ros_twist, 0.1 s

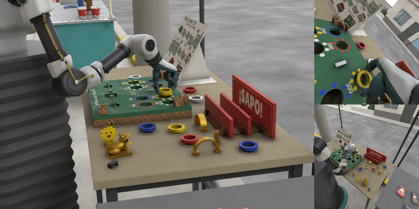R 467 -300 77, 0 0 -100, 100 1 0, 51, tips 15 14 124, 24 80 125, 6 80 125, -10 42 56, -22 42 51. Base. Camera -687 -1654 600, 60 73 -31, 76 -64 -4

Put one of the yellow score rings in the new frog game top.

twist: {linear: {x: 0.000, y: 0.000, z: 0.000}, angular: {x: 0.00, y: 0.00, z: 0.00}}
gripper: {position: 0.036}
thumb: {thumb_x: 0.000, thumb_y: 0.000, thumb_z: 0.000}
index: {index_x: 0.000, index_y: 0.000, index_z: 0.000}
middle: {middle_x: 0.000, middle_y: 0.000, middle_z: 0.000}
ring: {ring_x: 0.000, ring_y: 0.000, ring_z: 0.000}
little: {little_x: 0.000, little_y: 0.000, little_z: 0.000}
cmd_vel: {linear: {x: 0.000, y: 0.000}, angular: {z: 0.00}}
